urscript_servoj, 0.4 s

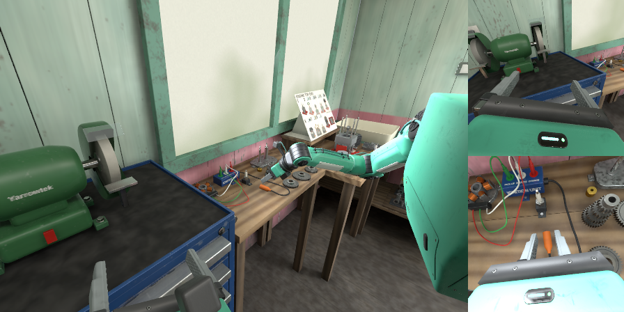R joints 15 48 -27 124 18 -83 -126, 563 -337 62, 64 -15 -75, -22 -98 1, 36. L joints 12 7 38 133 69 -84 129, 512 347 283, 86 -51 -7, -50 -79 -34, 110. Torso joints 603. Base. Camera 320 482 539, 41 -82 -40, -89 -45 1
servoj([0.2663, 0.8428, -0.4644, 2.1686, 0.3219, -1.4436, -2.2026]) # right
rq_move(172) # right
servoj([0.2069, 0.1232, 0.6600, 2.3298, 1.2101, -1.4613, 2.2449]) # left
rq_move(0) # left
set_torso([0.603])
set_base([0.000, 0.000, 0.0000])

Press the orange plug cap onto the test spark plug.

servoj([0.2747, 0.8280, -0.4841, 2.1027, 0.3952, -1.4479, -2.2225]) # right
set_base([0.000, 0.000, 0.0002])
